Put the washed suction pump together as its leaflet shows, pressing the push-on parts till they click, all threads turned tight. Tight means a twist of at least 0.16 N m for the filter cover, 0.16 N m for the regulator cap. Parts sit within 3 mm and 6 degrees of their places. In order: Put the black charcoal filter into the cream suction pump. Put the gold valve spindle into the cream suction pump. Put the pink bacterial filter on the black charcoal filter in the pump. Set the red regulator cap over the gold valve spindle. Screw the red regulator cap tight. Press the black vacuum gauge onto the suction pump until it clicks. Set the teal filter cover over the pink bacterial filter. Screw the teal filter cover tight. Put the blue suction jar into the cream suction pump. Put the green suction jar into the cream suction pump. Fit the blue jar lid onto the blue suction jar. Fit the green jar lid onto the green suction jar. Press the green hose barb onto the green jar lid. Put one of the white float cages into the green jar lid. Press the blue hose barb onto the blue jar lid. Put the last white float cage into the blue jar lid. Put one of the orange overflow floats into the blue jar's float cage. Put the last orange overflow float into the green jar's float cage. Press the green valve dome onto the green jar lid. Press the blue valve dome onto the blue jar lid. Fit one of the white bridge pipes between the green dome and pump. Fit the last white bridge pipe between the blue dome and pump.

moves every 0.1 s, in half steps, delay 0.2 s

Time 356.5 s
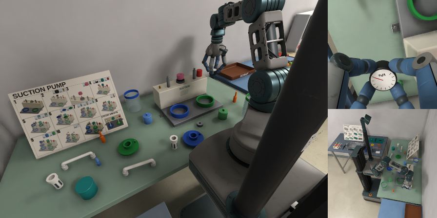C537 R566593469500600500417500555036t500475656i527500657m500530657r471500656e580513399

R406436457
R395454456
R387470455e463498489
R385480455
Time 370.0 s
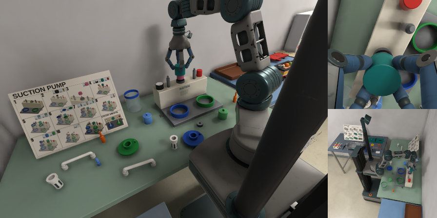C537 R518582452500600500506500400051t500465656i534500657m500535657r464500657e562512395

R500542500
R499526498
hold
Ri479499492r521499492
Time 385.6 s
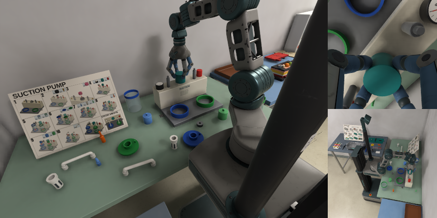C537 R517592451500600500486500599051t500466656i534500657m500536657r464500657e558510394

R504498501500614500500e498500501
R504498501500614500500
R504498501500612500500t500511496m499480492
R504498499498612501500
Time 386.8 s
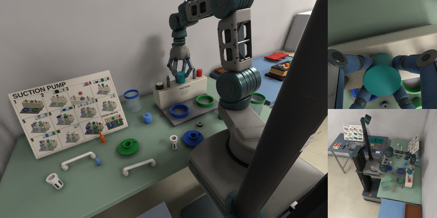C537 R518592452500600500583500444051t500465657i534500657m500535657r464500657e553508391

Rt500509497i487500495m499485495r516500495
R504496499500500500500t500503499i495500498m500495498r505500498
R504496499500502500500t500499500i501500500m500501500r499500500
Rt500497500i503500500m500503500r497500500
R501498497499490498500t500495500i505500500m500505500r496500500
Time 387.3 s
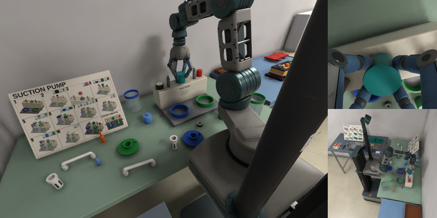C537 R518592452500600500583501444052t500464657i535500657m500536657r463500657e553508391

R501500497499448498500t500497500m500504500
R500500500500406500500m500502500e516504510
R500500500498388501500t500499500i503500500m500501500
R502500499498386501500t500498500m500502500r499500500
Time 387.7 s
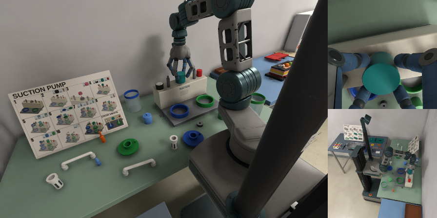C537 R518592451500600500594500466062t500460657i540500657m500541657r459500657e554509392

R498500501500386500500r499500500
R498500501500386500500r499500500
R500500500500386500500i501500500
R500500500501386502500
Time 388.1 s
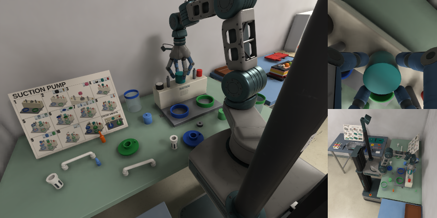C537 R518592452501600500587500549065t500458657i542500657m500542657r458500657e556509393

R500498500500386500500t500499501m500500501
R503500501500386500500
R500500500498384501500
R500500500500384500500
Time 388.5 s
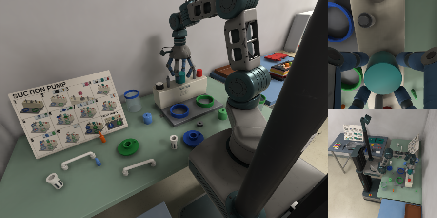C537 R518592452500600501519499598066t500457657i543500657m500543657r458500657e558510394

R500500500500386500500e510508505
R499500498500386500500
R500500500500386500500
R500500500500386500500
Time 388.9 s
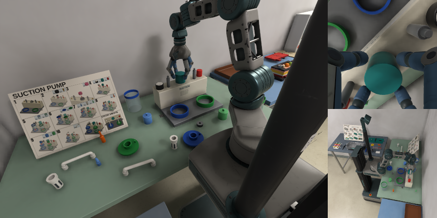C537 R518592452500600500437500578067t500457658i543500657m500543658r458500657e560511395

R500500500500386500500
R500500500500386500500
R500500500500386500500
R500500500500386500500
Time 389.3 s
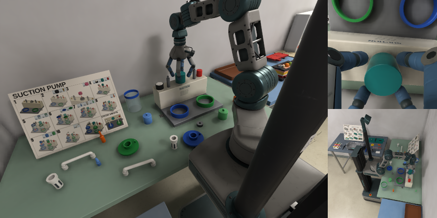C537 R518592452500600500400500503067t500457658i543500657m500543658r458500657e561512395

R500498500502386499500
R500500500502394499500
R500500500500434500500
R500500500500476500500
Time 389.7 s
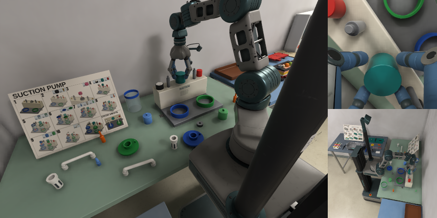C537 R518592452500600500432500426067t500457658i543500657m500543658r458500657e561512395

hold
hold
R500500500500502500500t500507500i495500501m500493500r505500501
R500500500500504500500t500513500i489500501m500488500r511500501
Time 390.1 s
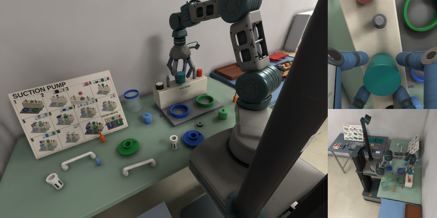C537 R518592452500600500448500414067t500457658i543500657m500543658r458500657e561512395

R500500500500506500500i489500500m500493499r511500500
R500500500500508500500t500503500i494500500m500499500r501500500
R502500499500512500500t500505498i496500498m500493498r507500497
R500500500500522500500t500510496i487500495m500484495r516500494
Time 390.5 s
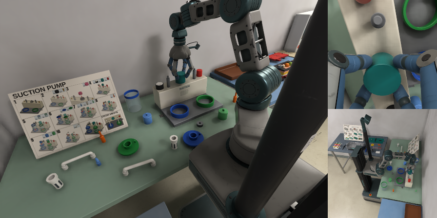C537 R518592452500600500446500416053t500465659i535500658m500537658r463500659e561512395

R500500500500556500500t500516494i480500492m500476491r524500491
R500500500500592500500t500516493i478500491m500475490r525500490e501502502
R500500500500610500500t500516494
R500500500500612500500
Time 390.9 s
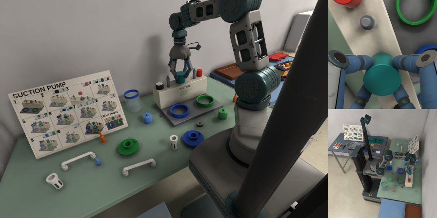C537 R518592452500600500422500437051t500466658i534500657m500536658r464500658e561512395

R501500502500612500500
R501498502500612500500
R503498501500612500500
R503500501500612500500
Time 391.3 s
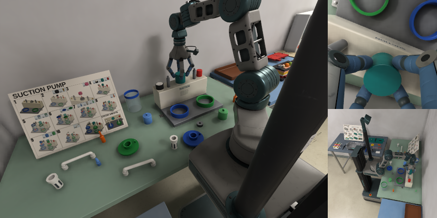C537 R518592451500600500401500516050t500466657i534500657m500536658r464500658e560512395

R503498501500614500500
R503498501500614500500
R503500501500612500500e498498501
R503498501500612500500
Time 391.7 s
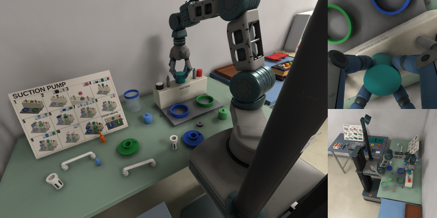C537 R517592451500600500447500585050t500466657i534500657m500536658r464500658e559510394

R505498503500612500500
R504498501500614500500
R504498501500614500500
R504498501500612500500
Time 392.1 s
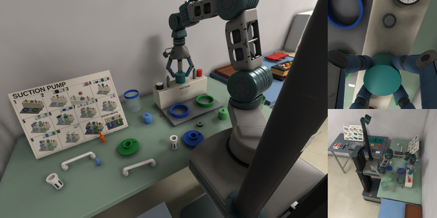C537 R517592451500600500528500596050t500466657i534500657m500536658r464500658e558510394

R504498501500612500500
R506498500500612500500e497498499
R506498500500614500500
R506498498500614500500
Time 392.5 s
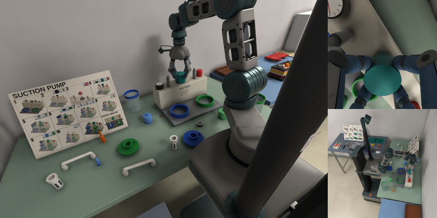C537 R517592452500600500594500534050t500466658i534500657m500536658r464500658e556509393

R504498499500614500500
R506500500500610500500i477501491m499475490r523501491
R504500501500572500500
hold
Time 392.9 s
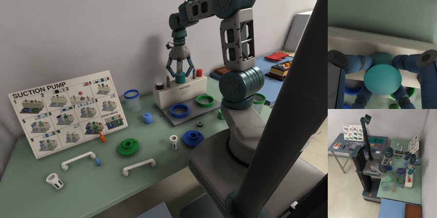C537 R517592452500600500593500464051t500466658i535500658m500536658r465500657e554508391

hold
hold
Rt500508497i488500496m500487496r511500496
R504502501t500499500i499500500m500501500r499500500
Rt500498500i502500500m500502500r498500500
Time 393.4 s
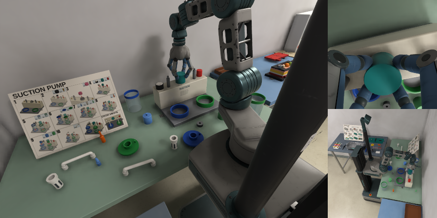C537 R517592452500600500584501447051t500465658i536500658m500536658r465500657e553508391

R504496499t500497500i504500500m500504500r497500500
R502480499t500491500i511500500m500510500r491500500
R500464500t500477499i521500500m500521500r477500499
R496460499500490500500t500474499i523500500m500523500r476500500
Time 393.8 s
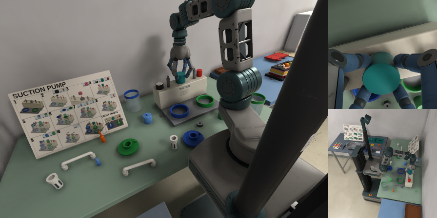C537 R518590452500600500583500445062t500459658i540500658m500541658r460500658e554508391

R491464499499476498500t500484499
R480464496499456498500r492500500
R468460491500438500500r498500500
R458464486500424500500e494504506
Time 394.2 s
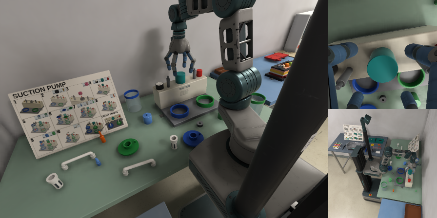C537 R516582451500600500592500460107t500436657i562500658m500562658r437500658e553508390

R455474485500418500500
R456484487498418501500
R452490488498416501500
R452496488500416500500
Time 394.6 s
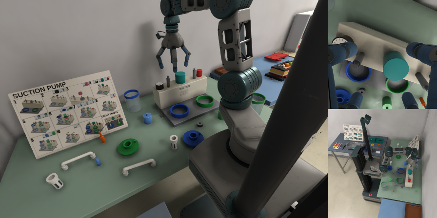C537 R507576448500600500598500519108t500436657i563500658m500563658r437500658e551509391

R454502488500416500500
R455504489500416500500
R455508491500414500500
R458510493500414500500
